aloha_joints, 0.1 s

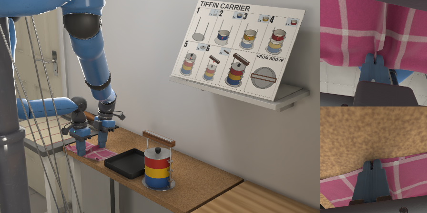R joints -42 40 25 9 -74 -138, 428 143 16, -21 1 -98, -6 -100 0, 3. L joints -16 -17 102 0 -85 13, 315 147 14, 1 0 -100, -5 -100 0, 3. Torso joints 772. Base. Camera -792 -1335 876, 69 64 -34, 68 -74 0
[-0.285, -0.293, 1.785, -0.004, -1.487, 0.232, 0.03, -0.735, 0.693, 0.443, 0.153, -1.291, -2.404, 0.03, 0.772, 0.000, 0.000, 0.000]

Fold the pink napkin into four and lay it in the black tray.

[-0.282, -0.291, 1.777, -0.003, -1.488, 0.230, 0.07, -0.735, 0.701, 0.417, 0.154, -1.273, -2.407, 0.05, 0.772, 0.000, 0.000, 0.000]
